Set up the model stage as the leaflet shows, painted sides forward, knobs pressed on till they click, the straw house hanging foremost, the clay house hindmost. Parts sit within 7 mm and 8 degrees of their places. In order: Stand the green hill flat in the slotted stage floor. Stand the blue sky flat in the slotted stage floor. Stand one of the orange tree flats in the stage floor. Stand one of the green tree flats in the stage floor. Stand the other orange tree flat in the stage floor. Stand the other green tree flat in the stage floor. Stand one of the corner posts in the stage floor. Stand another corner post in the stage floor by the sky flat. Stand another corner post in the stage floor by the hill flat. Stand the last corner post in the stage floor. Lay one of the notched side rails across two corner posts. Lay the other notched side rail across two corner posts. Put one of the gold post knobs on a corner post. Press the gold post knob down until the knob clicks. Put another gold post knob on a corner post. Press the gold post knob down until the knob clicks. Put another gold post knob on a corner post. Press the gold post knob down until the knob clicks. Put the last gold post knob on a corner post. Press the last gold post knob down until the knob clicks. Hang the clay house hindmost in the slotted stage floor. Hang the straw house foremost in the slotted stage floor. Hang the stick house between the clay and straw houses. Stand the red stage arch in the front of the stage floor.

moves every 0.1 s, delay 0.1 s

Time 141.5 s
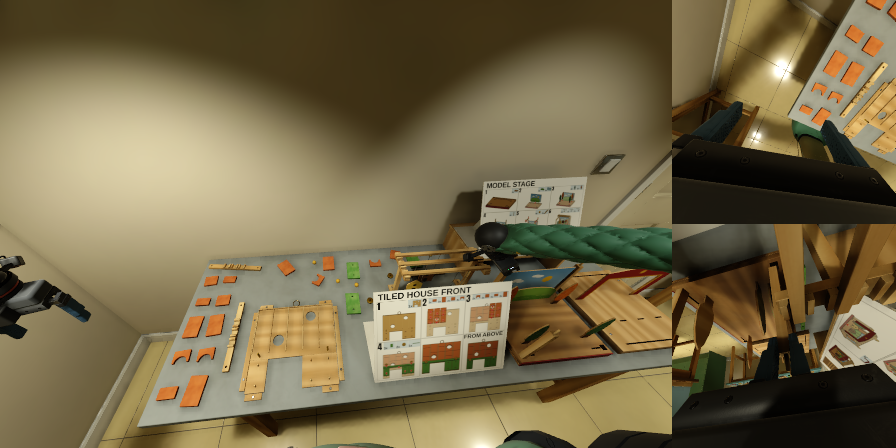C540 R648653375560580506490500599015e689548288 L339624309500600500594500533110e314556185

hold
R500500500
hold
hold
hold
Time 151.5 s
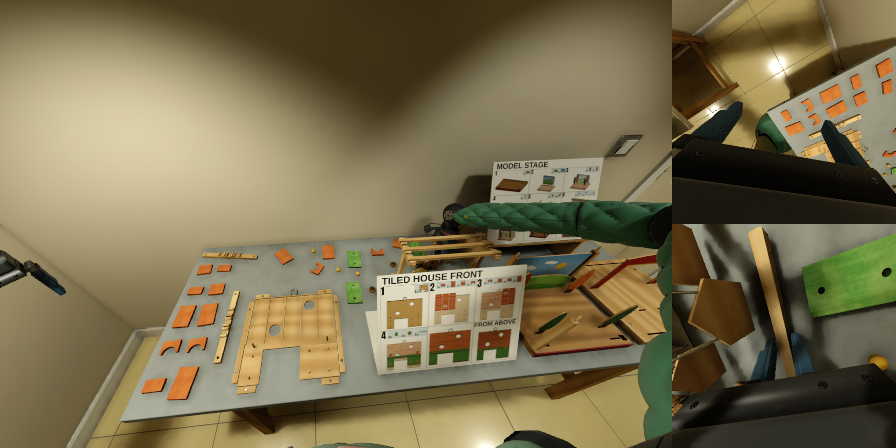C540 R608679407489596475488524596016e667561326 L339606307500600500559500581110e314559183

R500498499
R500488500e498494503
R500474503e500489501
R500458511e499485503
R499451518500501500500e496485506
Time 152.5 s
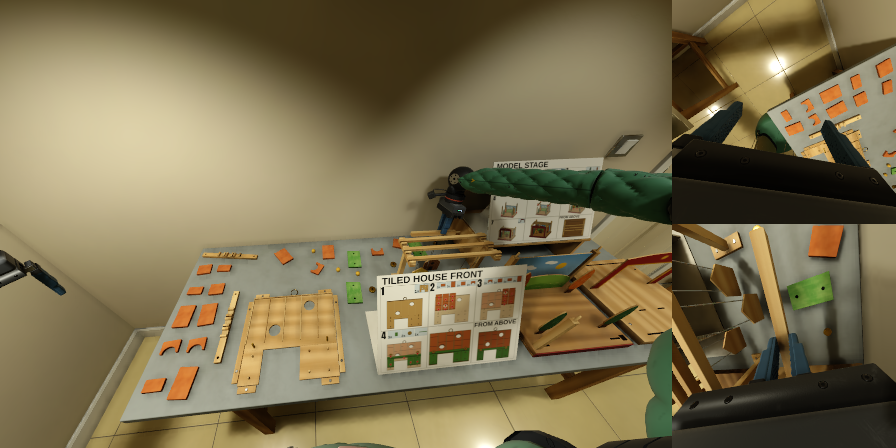C540 R606645419487596474493525597015e667549326 L339606307500600500559500581110e315559183

R503450497498516503500e508486489 L501498498
R505458487497520504500e512488484
R504465483496520504500
R505470480495520504500
R504471480495520504500
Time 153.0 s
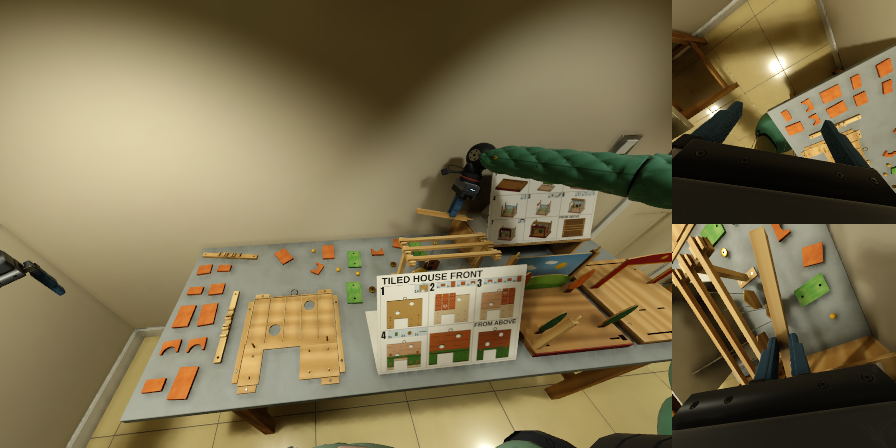C540 R608623416475594476520530593015e673543318 L339605307500600500559500581110e314559183

R505471481495519504500
R505471480494519504500
R505470480493519504500
R504470480493519504500
R504469480492519504500e510497480
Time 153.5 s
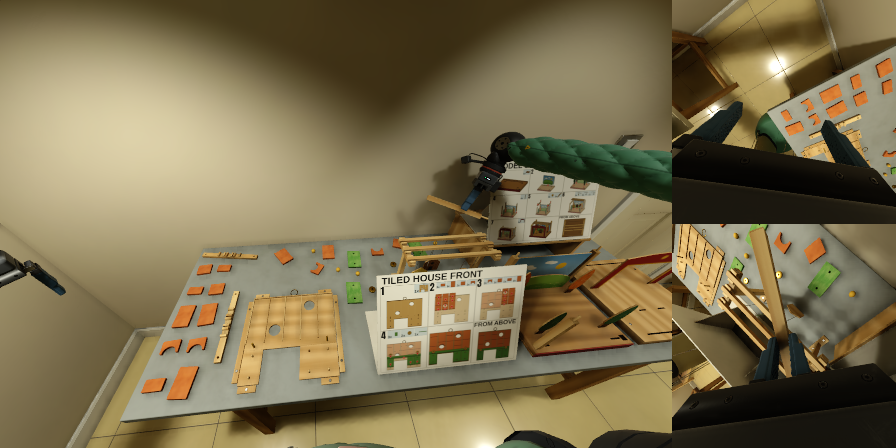C540 R610608406461589477548541577015e681542305 L339605307500600500559500581110e314559183

R504470481491518504500e509497481
R504470481491517504500e508497482
R504470480491518505500e509500479
R505469480490518505500e508499480
R505470480489517505500e507501482
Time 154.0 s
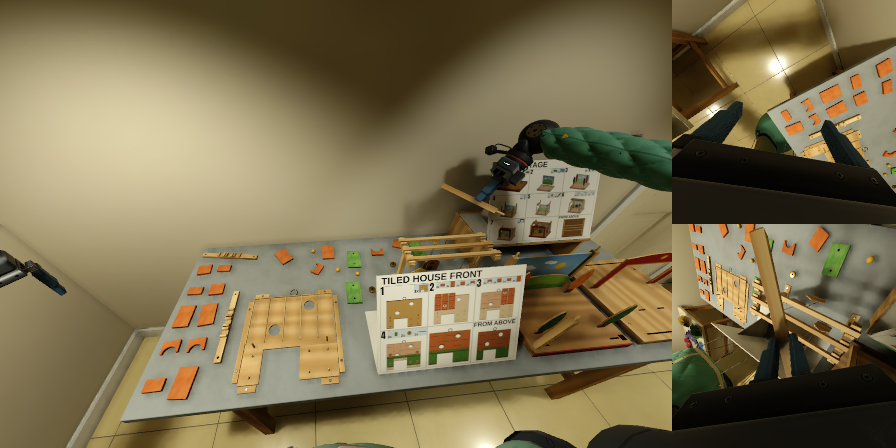C540 R612594397448583479566555551015e687541292 L339606307500600500559500581110e314559184

R504469480489517505500
R504470480489517505500
R504470480488516505500
R505469481487515505500
R505468480487515505500
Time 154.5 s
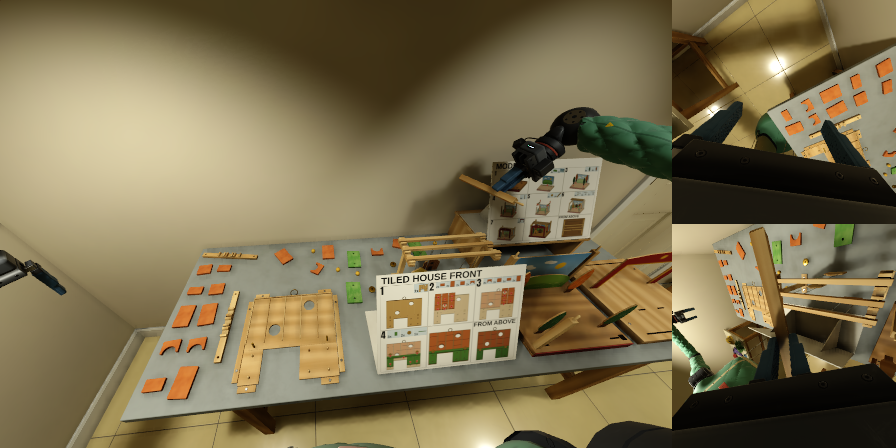C540 R614579387435574481572567517015e692543280 L339605307500600500559500581110e314559184

R504469480487515505500
R504469480486515505500
R504470481486514505500
R504472482487512505500
R503477485490509504500
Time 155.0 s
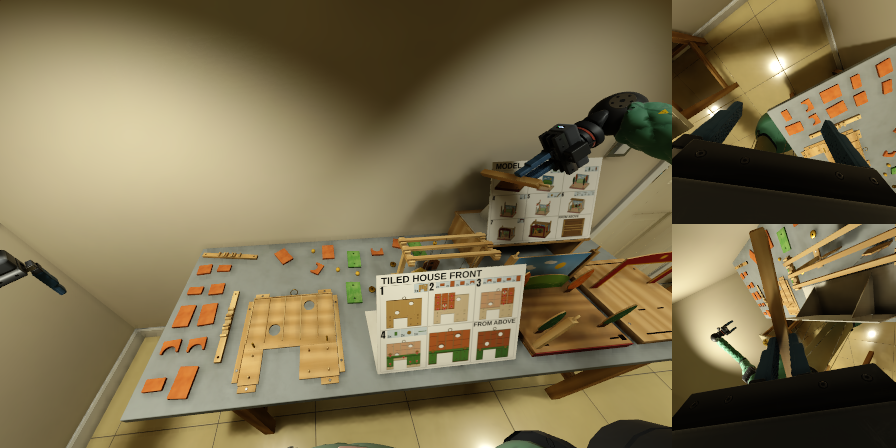C540 R617563378425564483566573481015e695545269 L339605308500600500559500581110e314559184

R502487491494505502500
hold
R500498499
R500499499500500500500
R500498499
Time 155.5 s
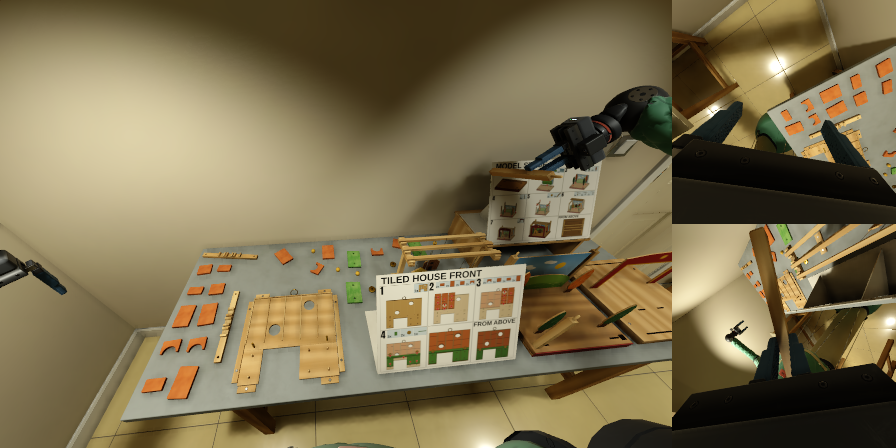C540 R617559375422561483563573472015e696546265 L339606308500600500559501581110e314559184

B499496500
B496489500
B493481500
B491473500
B489465500
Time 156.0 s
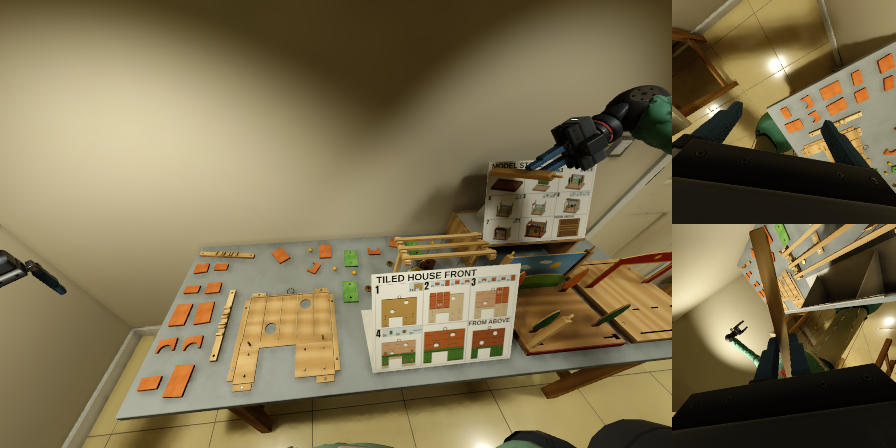C540 R618559375423561483563572472015e696546265 L340606307500600500559500581110e314559184

B486459500
B484452500
B482447500
B481442500
B479439500
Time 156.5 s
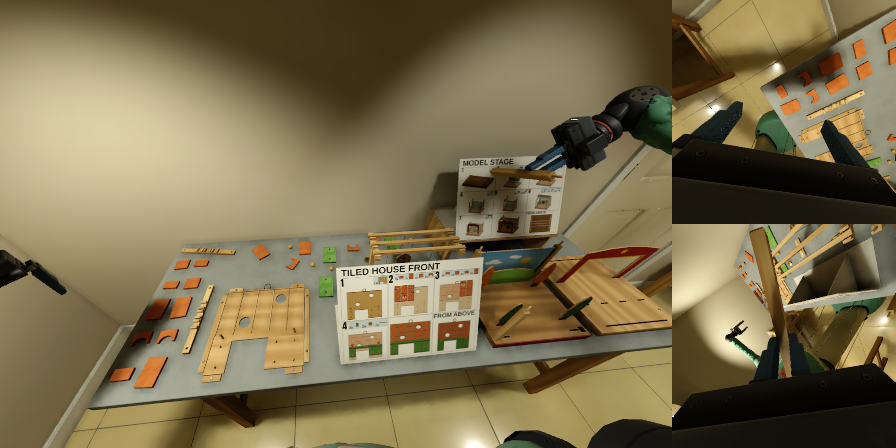C540 R618559375422561483563572472015e693547266 L339606308500600500559500581110e311559185

B478436500
B478436500
B478436500
B479437500
B480440500
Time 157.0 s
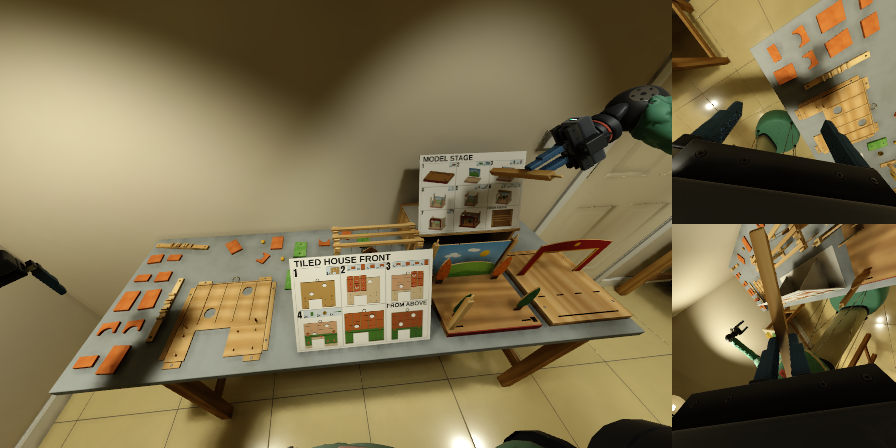C540 R617559375422561483563573472015e692546266 L339605308500600500559501581110e310559185

R498499499 B481444500
B482448500
B484453500
B486459500
B489466500
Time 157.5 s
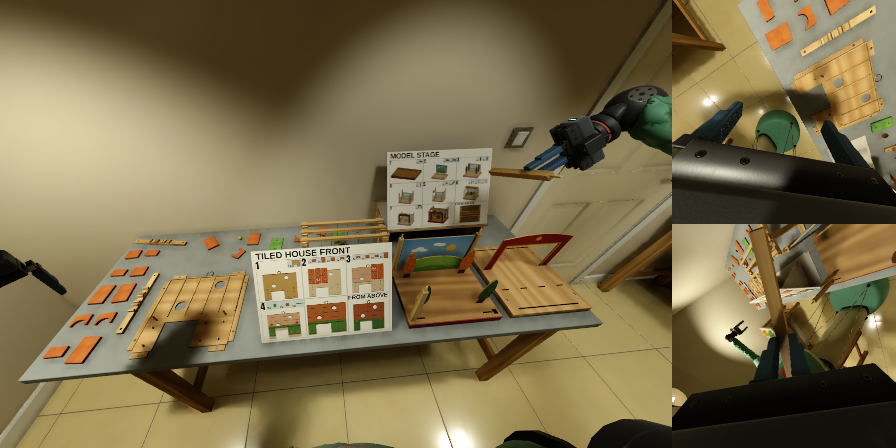C540 R617559375422560483563573472015e693546266 L338605308499600500559501581110e311559185

B491474500
B494482500
B497490500
hold
hold
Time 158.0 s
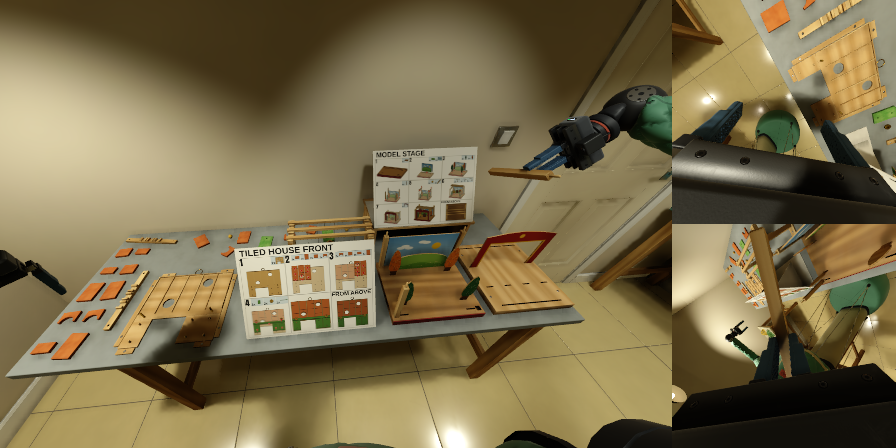C540 R616559376422560483563573472015e694546266 L338605308499600500559501581110e312559185

hold
hold
hold
hold
hold
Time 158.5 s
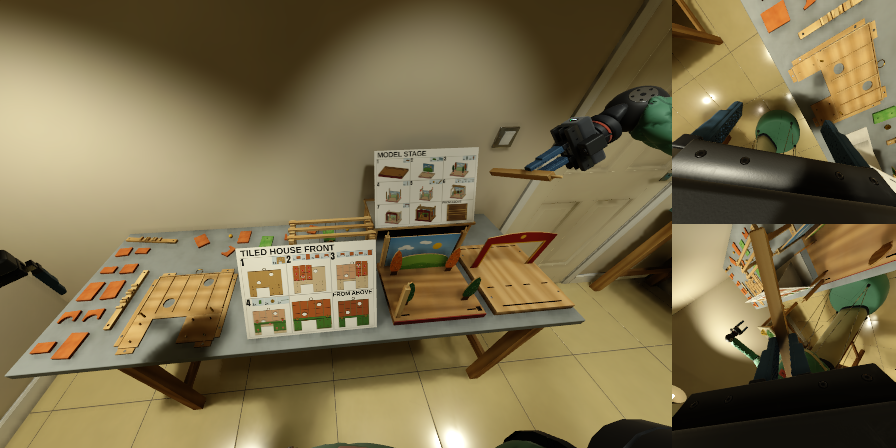C540 R617559375422561483563573472015e696547265 L339606308500600500559500581110e314559184

hold
hold
hold
R500507492495504502500
R502516485490508503500
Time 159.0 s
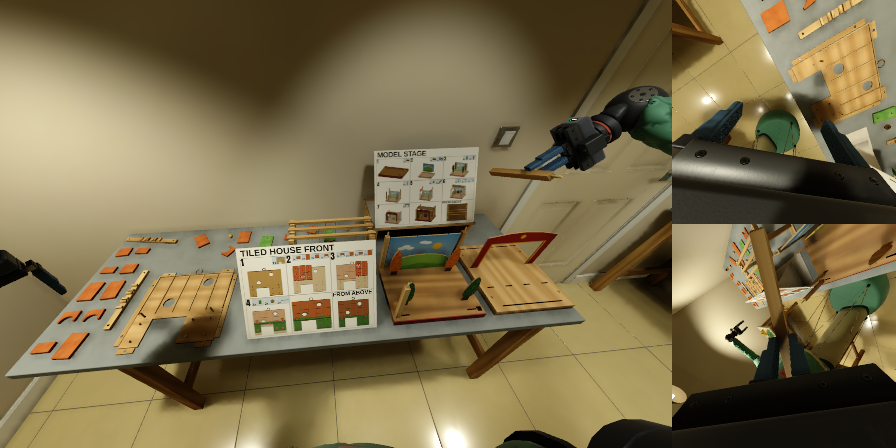C540 R617559375422560483563572471015e696546265 L339606308500600500559501581110e314559184

R504523481487511505500
R503524479486511505500
R503526479485511505500
R503526479483511505500
R503526479483511506500
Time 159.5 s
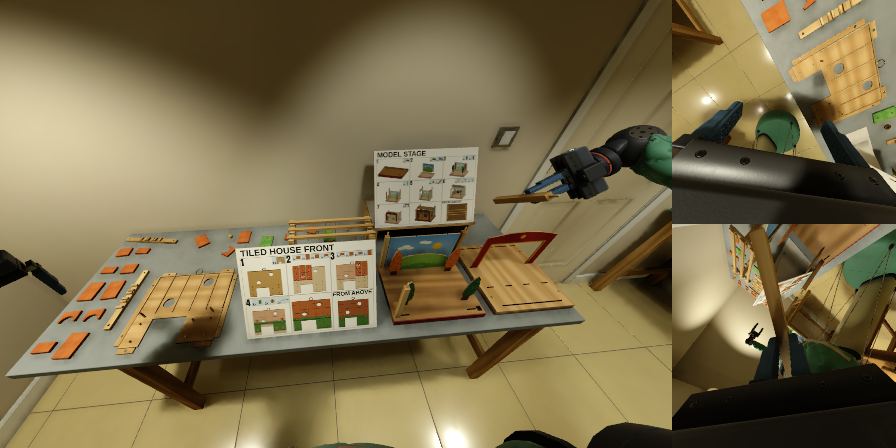C540 R619572366415550485549566443015e697551254 L339605308500600500559500581110e314559184

R502524480484510506500
R503525479483509505500
R503526479483508505500e500506481
R503525479483508506500e500506481
R503525480482508506500e499506485
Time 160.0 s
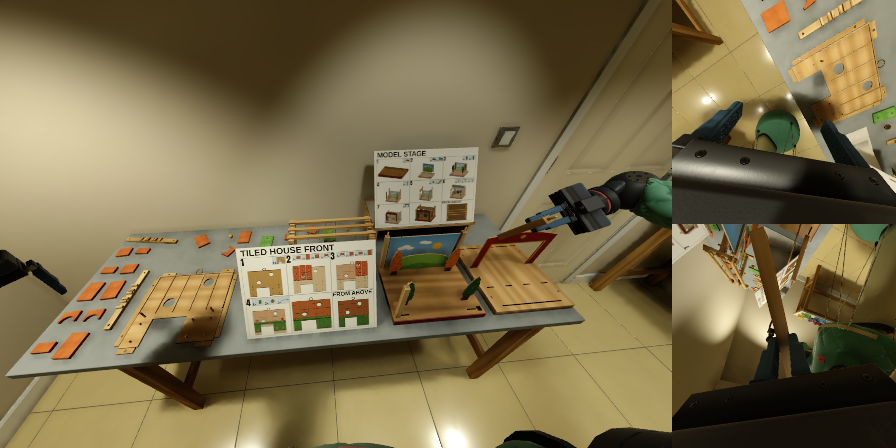C540 R620586356408537487531548418015e698555242 L339606308500600500559500581110e314559185

R503526481482507506500
R503526484482506506500
R503529488482506505500
R503530493482506505500
R502535498482505506500
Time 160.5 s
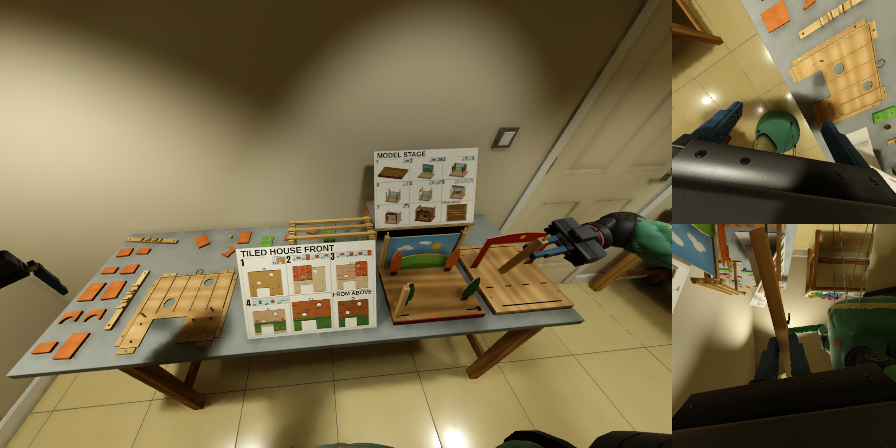C540 R622601349403523488517521404015e698557235 L339606308500600500559500581110e314559185

R502541503483504505500e501497524
R503548506488503504500e500500532
R504553507494502502500
R504555507497501501500
R503555506
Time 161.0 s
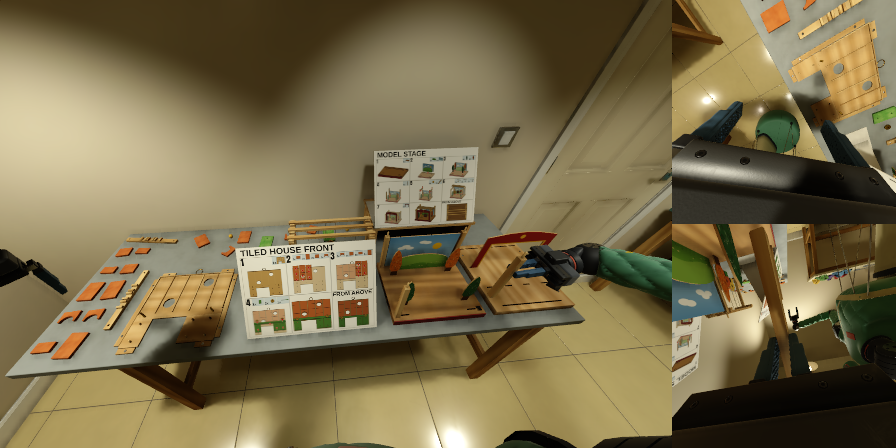C540 R624625351401513490510501401015e698555247 L339606308500600500559501581110e314559185

R502546504500500499500
R501535501
R500519499
R499505499
hold
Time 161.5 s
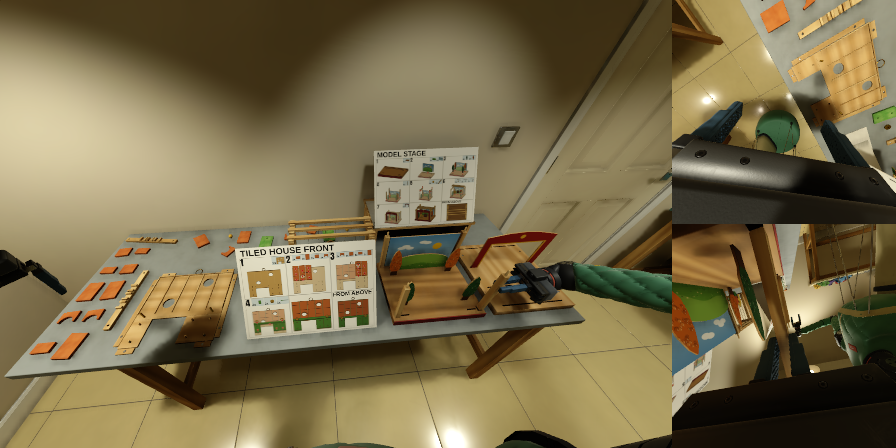C540 R625643352401514490510500401015e696555262 L339606308500600500559501581110e314559184

hold
hold
hold
hold
R499498499
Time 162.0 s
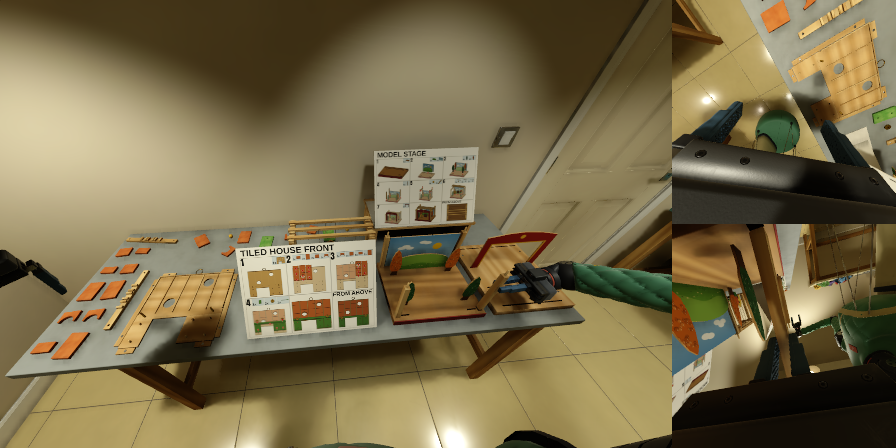C540 R625643353402514490510500401015e696555263 L339606308500600500559501581110e314559185

R499498499
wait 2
R500501500
R501503501
R501504501
R501503500
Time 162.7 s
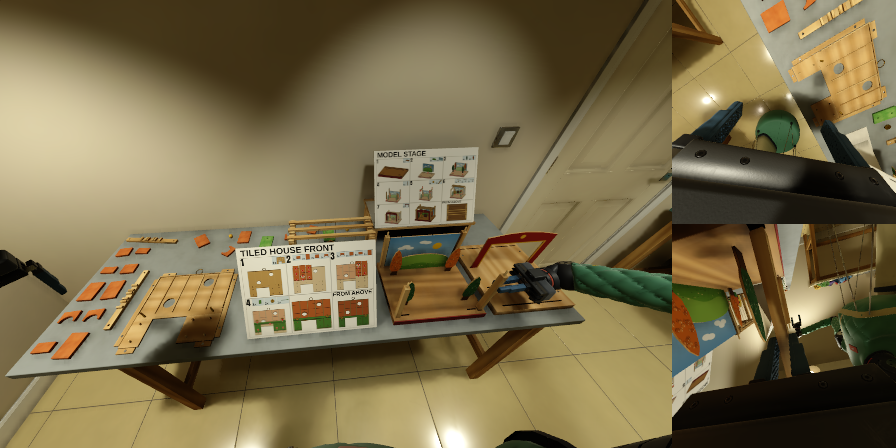C540 R625644353402514490510500401015e696555264 L339606308500600500559501581110e314559185

R500503499
R500504499
R499505499
R500507499
hold
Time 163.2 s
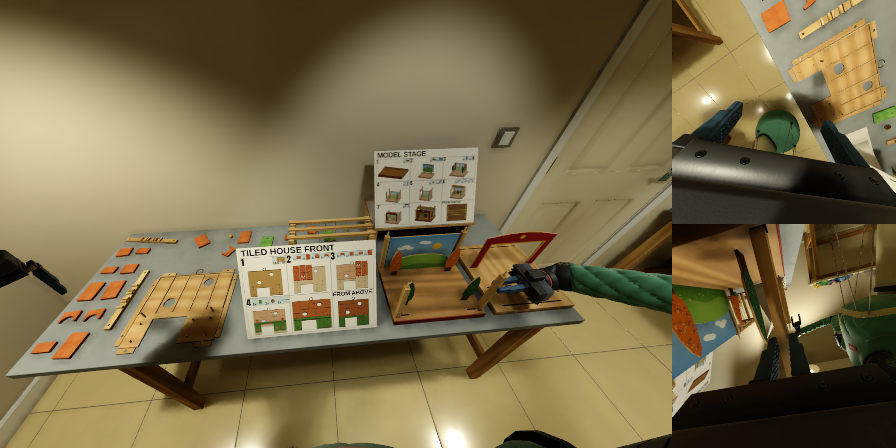C540 R625645354401513489511500401015e696555266 L339606308500600500559500581110e314559185

hold
R500499499
hold
hold
R500502499
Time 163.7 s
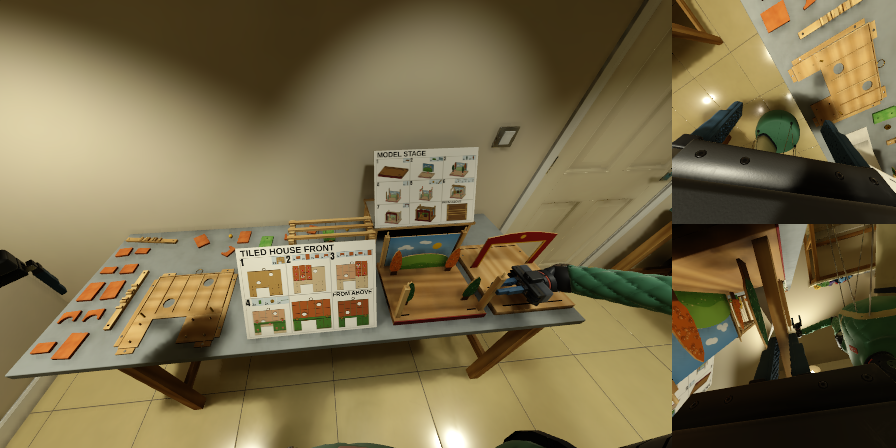C540 R625647353401514490510499401015e695556266 L339605308500600500559501581110e314559184

R500505499
hold
R500501500501500500514
hold
hold
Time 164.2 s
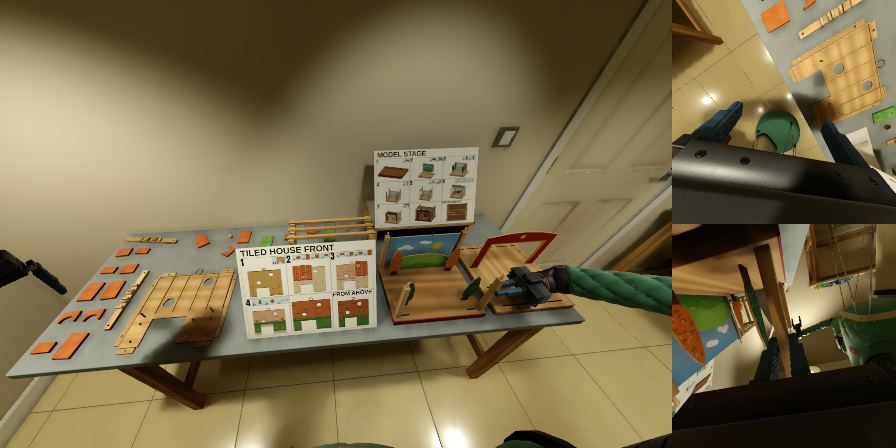C540 R625649353401514490511500401015e695556267 L339606308500600500559501581110e314559185

hold
R502497499 L499501501500499500500
R512493500 L494511510500496500500
R521489500500500499500 L488523521500492500500
R522486499500501494500 L483533529500488500500
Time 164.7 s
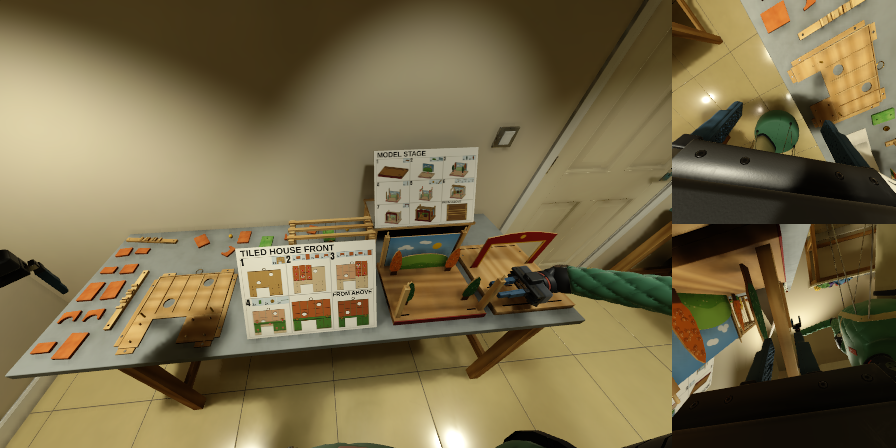C540 R627648354401514490511501401029e695556267 L338607310500600500557500582110e313558186

R514483497501500488500 L482536532501487500500
R509481493502500484500 L481538533501486500500
R505481492502500482511 L481537533501486500500
R504481491502500481500 L480538534501486500500
R504481493502500481500e502494473 L481538534500486500500
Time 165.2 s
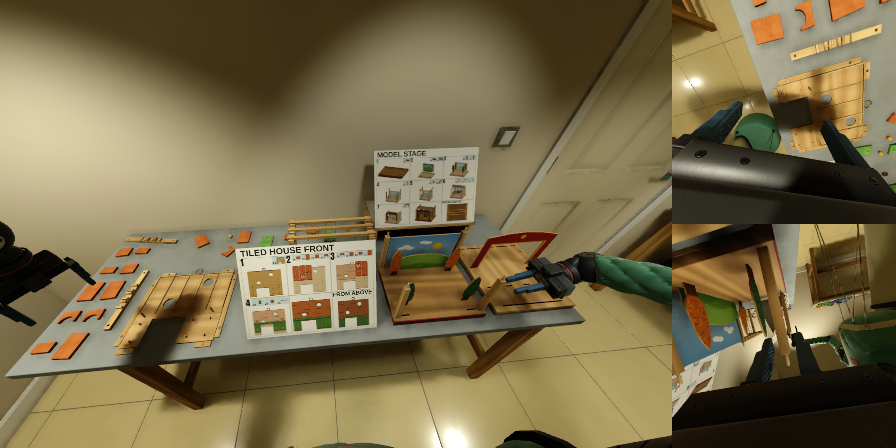C540 R634640352406534491510500401029e698554251 L329626326500600500537500593110e309554202

R505481493501500481500 L481538536500486500500
R506482493501500481500 L481537535501486501500
R506481493502499480500 L481538535501486501500
R506481493502499481500 L481537534501487500500
R506480493502500481500 L481537535501486500500e502499552
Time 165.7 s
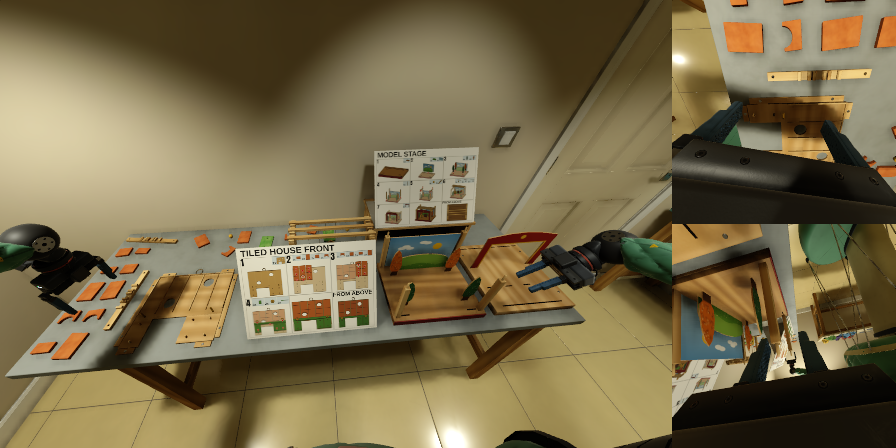C540 R637632349423564492510500401040e698551236 L319646344500600499513501599110e307552224

R507480492502500481500e499498486 L481536534501486501500e503498551
R507480492502500481500 L484532530501488501500
R507481493501500482500 L487525524501491500500
R507478493502500481500 L492514514501494500500
R508479492502500481500 L497504505
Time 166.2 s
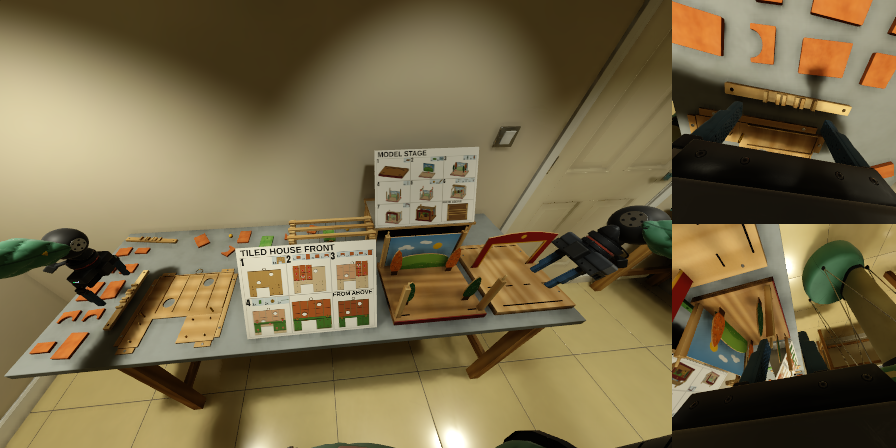C540 R641622345449586495510500401040e698549227 L310664360500600499492501600110e308552246

R508479492502500481500
R507480492501500482500e501500501
R507479493501500481500
R508479494501500481500
R507481495501500483500
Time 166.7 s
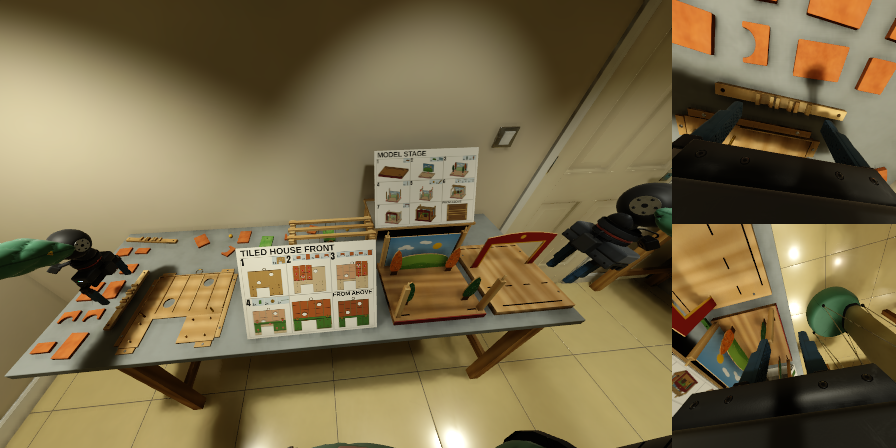C540 R645611342480598498510500401040e697548224 L309665361500600500489500599110e309552249

R506485495501500487500
R503490496501499492500
R502496497
hold
hold
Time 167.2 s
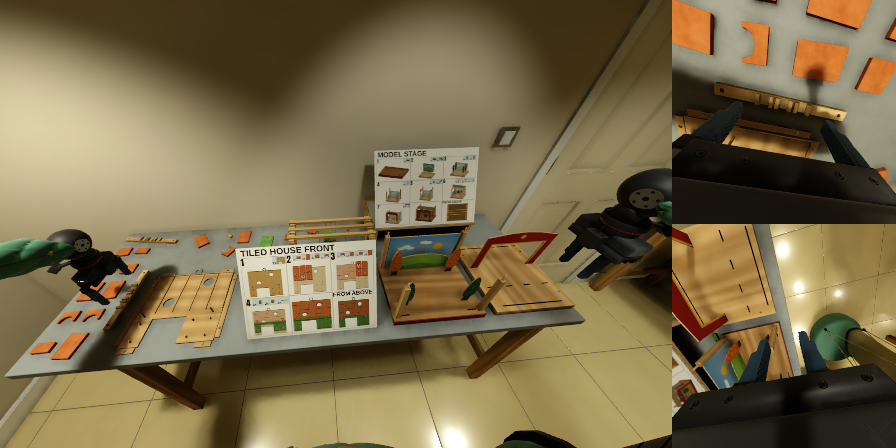C540 R647605340500600500511500401040e698547224 L309665361500600500489500599110e309552248

hold
hold
hold
R500500498
hold
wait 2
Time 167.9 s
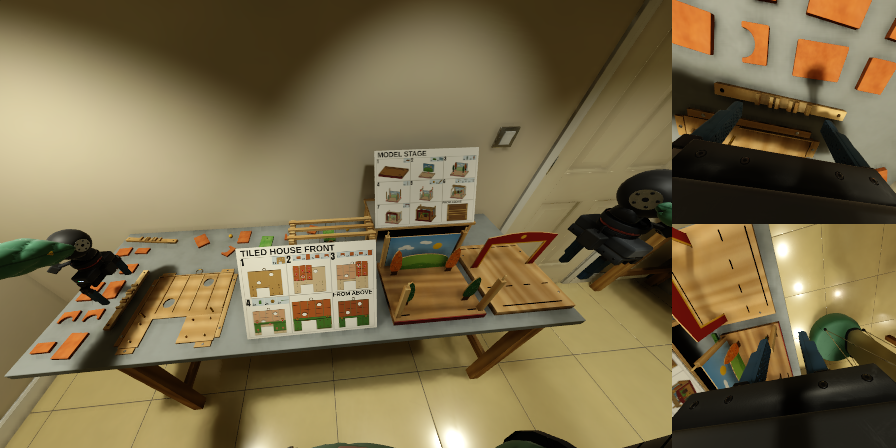C540 R647606340500600500511500401040e698547224 L309665361500600500489500599110e309552248

L501509499
L501520499
L501526499
L501523499
L500517499
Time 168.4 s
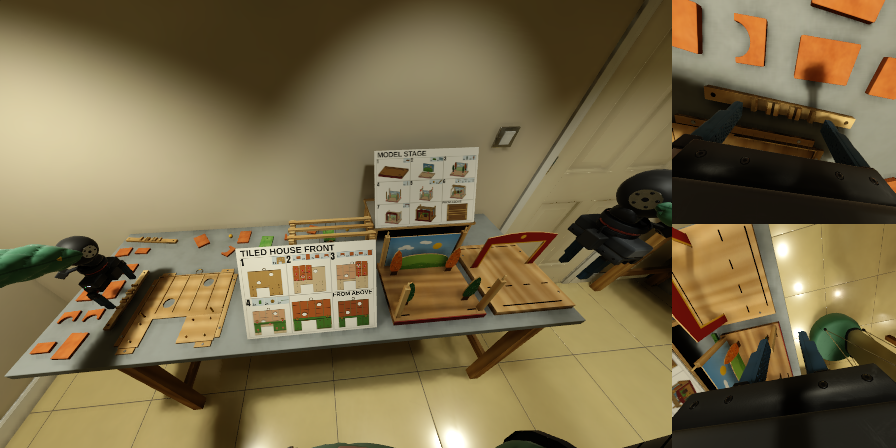C540 R647606340500600500511500401040e697547224 L310674361500600500489500599110e309554251

L500511499
L500504499
L501501499
R501499499
L501499500500500500460
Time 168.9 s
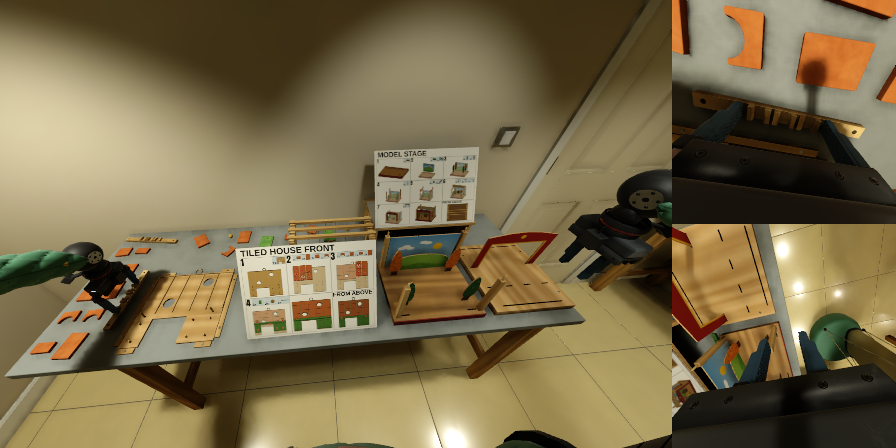C540 R647606340500600500511500401040e697547224 L310678361500600500489500599110e310556254

L500499499500500500460
L500498499500500500460
L500498499500500500460
L501496499500500500490
L503486499500500500490
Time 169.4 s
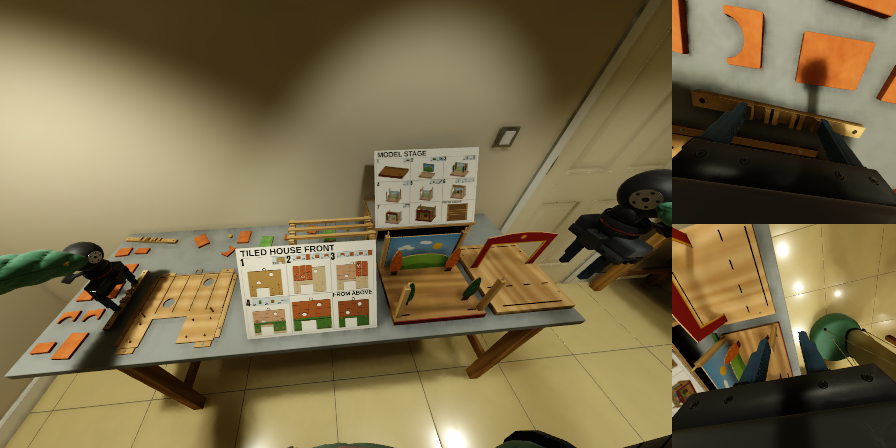C540 R647606340500600500511500401040e697547224 L310678361500600500489500599097e310556254

L506473499500500500490
L517462500
L527460499
L522472500
hold
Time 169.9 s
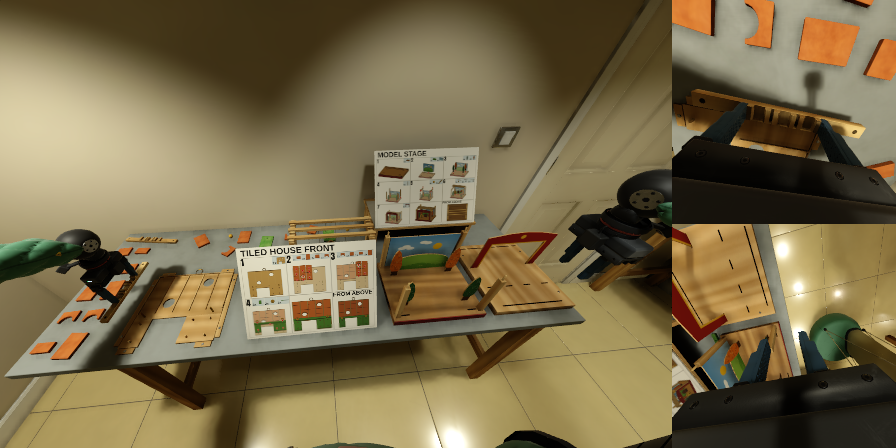C540 R647605340500600500511500401040e698547224 L317664361500600500489500599097e309553249

L501499499
hold
hold
hold
hold
